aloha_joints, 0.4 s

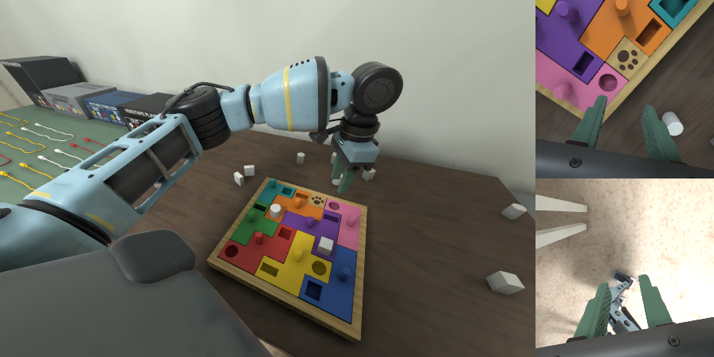R joints 122 135 -62 137 111 -104 -123, 169 -505 110, 1 1 -100, -79 -62 -1, 33. L joints 132 26 -83 83 95 -100 9, 583 131 88, 0 -1 -100, 75 66 -1, 41. Torso joints 265. Base. Head 40 40. Camera 221 55 374, 58 49 -65, 64 -77 0
[2.299, 0.453, -1.445, 1.447, 1.653, -1.750, 0.163, 0.37, 2.122, 2.359, -1.084, 2.388, 1.943, -1.818, -2.146, 0.30, 0.265, 0.000, 0.000, 0.000, 0.700, 0.706]

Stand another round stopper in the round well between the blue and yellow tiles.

[2.298, 0.315, -1.499, 0.990, 1.599, -1.704, 0.107, 0.37, 2.122, 2.358, -1.081, 2.387, 1.946, -1.820, -2.146, 0.30, 0.264, 0.000, 0.000, 0.000, 0.699, 0.706]
